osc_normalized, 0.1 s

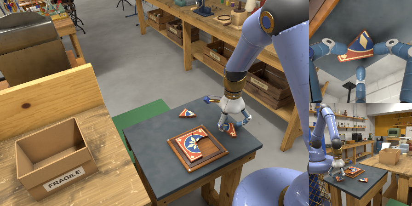R 448 -60 27, -1 0 -100, 31 -95 0, 48, tips 0 -32 133, 28 16 133, -28 17 133. Base. Camera -45 410 693, 74 -26 -63, -42 -90 -12

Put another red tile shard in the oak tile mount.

[0.007, 0.000, -0.010, 0.000, 0.000, 0.000, 0.32, 0.000, 0.000, 0.000, 0.000, 0.000, 0.000, 0.000, 0.000, 0.000, 0.000, 0.000, 0.000]
